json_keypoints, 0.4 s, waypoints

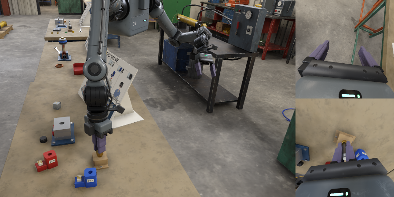R 274 -698 67, 1 -1 -100, 95 -33 2, 13. L 488 79 130, 39 -57 -73, -68 -71 19, 94. Base. Camera 687 -1261 619, -34 82 -45, 91 41 5
{"right": {"points": [272.7, -696.4, 187.5, 258.7, -692.3, 67.2, 289.8, -702.9, 67.7]}, "left": {"points": [441.8, 147.1, 217.2, 449.8, 38.6, 141.1, 526.9, 119.6, 119.0]}, "base": [0.0, 0.0, 0.000]}

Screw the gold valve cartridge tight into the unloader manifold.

{"right": {"points": [262.7, -693.4, 192.9, 262.1, -693.0, 72.5, 281.0, -699.6, 74.0]}, "left": {"points": [440.8, 147.1, 216.3, 448.7, 38.5, 140.2, 525.7, 119.6, 118.0]}}
